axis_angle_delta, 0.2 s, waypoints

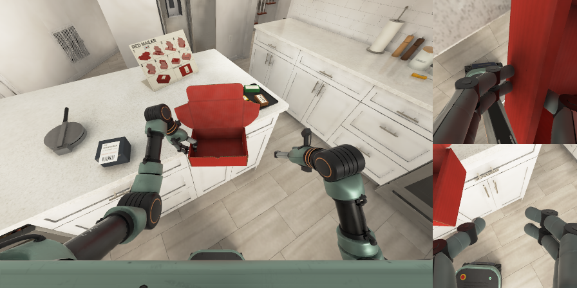R 468 -265 181, 65 5 -76, 7 -100 0, 49, tips 0 -33 145, 12 33 147, -12 33 147. L 561 123 65, -1 -36 -93, -2 -93 36, 5, tips 0 26 144, 12 4 145, -12 4 145. Base. Head 0 52. Camera 127 -1 669, 62 0 -79, 0 -100 0

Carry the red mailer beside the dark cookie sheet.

right position: 0.0 0.0 0.0; gripper: 4.9; thumb: 0.0 0.0 0.0; index: 0.0 0.0 0.0; middle: 0.0 0.0 0.0
left position: 0.0 0.0 0.0; rotation: -0.98 0.17 -0.05 0.2; gripper: 0.0; thumb: 0.0 -2.1 -0.7; index: 0.0 1.5 -0.9; middle: 0.0 1.4 -0.8
base: 2.6 -5.7 5.7
